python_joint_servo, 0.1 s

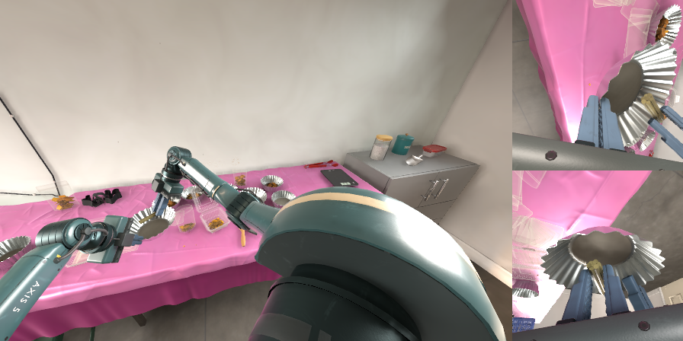R joints 54 27 -13 58 -120 99 100, 609 -287 216, 16 52 -84, -98 13 -11, 15. L joints 64 -13 -60 46 -124 61 -105, 579 -190 183, 26 -53 -81, 35 -73 59, 2. Torso joints 421. Camera 76 -77 634, 45 -74 -49, -85 -52 0
right.servo_j([0.945, 0.468, -0.234, 1.004, -2.086, 1.731, 1.746])
right.gripper.move(0.015)
left.servo_j([1.124, -0.229, -1.051, 0.811, -2.158, 1.057, -1.840])
left.gripper.move(0.002)
torso.move(0.421)

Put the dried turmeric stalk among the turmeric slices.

right.servo_j([0.917, 0.536, -0.253, 1.119, -2.055, 1.723, 1.499])
right.gripper.move(0.011)
left.servo_j([1.124, -0.228, -1.052, 0.811, -2.159, 1.057, -1.840])
left.gripper.move(0.000)
